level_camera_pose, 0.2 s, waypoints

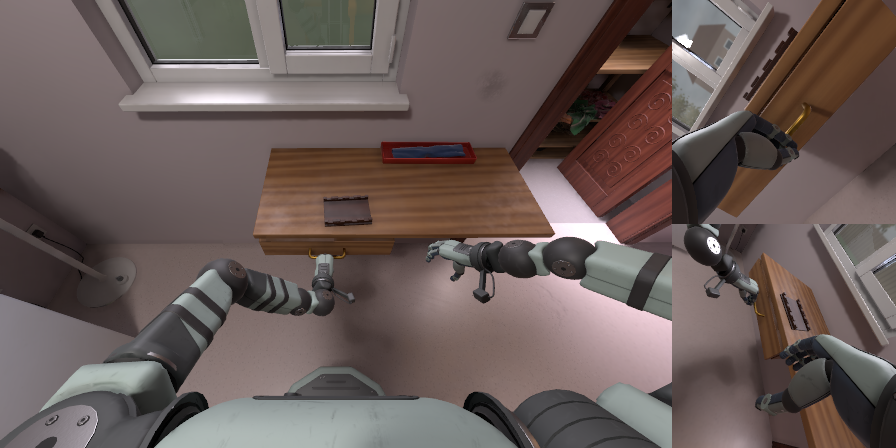R 270 605 286, 0 100 -1, -64 0 77, 59, tips 12 4 105, 18 75 106, 3 75 105, -11 76 102. L -27 800 394, 0 88 48, -1 48 -88, 0, tips 14 -36 104, 18 -45 105, 4 -36 103, -10 -40 102. Base. Head 0 55. Camera 1514, 0 82 57, 100 0 0
R568651321500600499436500577059t500500500i500500500m500500500r500500500 L493700348500588548499548412000t500500500i500500500m500500500r500500500 B500500500 E500500

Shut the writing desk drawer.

R568651322500600499436500577060 L493700351500588548500548412000t500496499i499501500m500496502r500498501 E501500
